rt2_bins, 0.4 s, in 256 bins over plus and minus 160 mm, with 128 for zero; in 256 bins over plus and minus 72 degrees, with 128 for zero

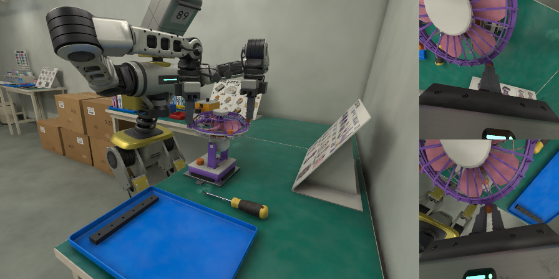R 309 -106 208, 0 0 -100, 80 -61 0, 12. L 439 60 217, 0 0 -100, -21 98 0, 0. Base. Camera 769 -602 375, -57 75 -33, 79 61 3

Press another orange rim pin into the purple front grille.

0 128 127 124 128 128 128 254 128 128 123 128 128 128 254 128 128 128
